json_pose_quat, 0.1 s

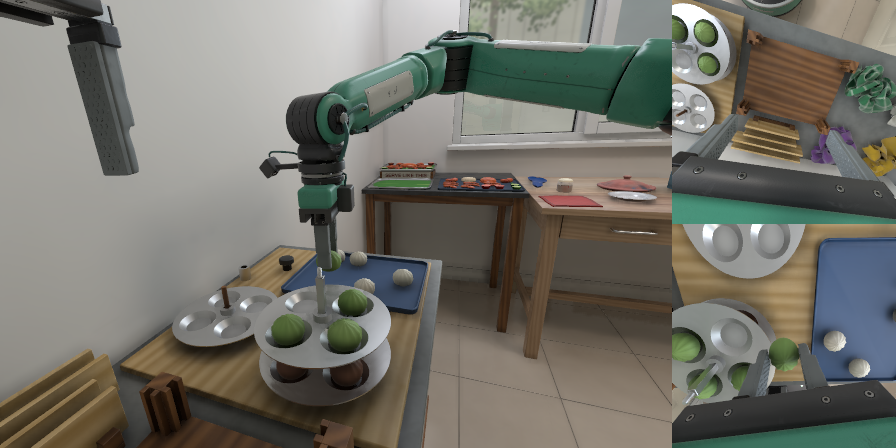R 598 -142 960, 0 0 -100, 7 -100 0, 36. L 639 205 1151, 0 0 -100, 0 100 0, 110. Base. Camera 449 302 1164, 27 -91 -31, -96 -27 -5
{"right": {"position": [0.598, -0.142, 0.960], "rotation": [0.001, 0.999, 0.034, -0.002], "gripper": 0.036}, "left": {"position": [0.639, 0.205, 1.151], "rotation": [0.001, 0.001, -1.000, -0.001], "gripper": 0.110}, "base": [0.000, 0.000, 0.000]}

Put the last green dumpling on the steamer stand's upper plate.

{"right": {"position": [0.608, -0.096, 0.966], "rotation": [0.000, 0.999, 0.034, -0.001], "gripper": 0.035}, "left": {"position": [0.639, 0.205, 1.152], "rotation": [0.000, 0.001, -1.000, -0.001]}}
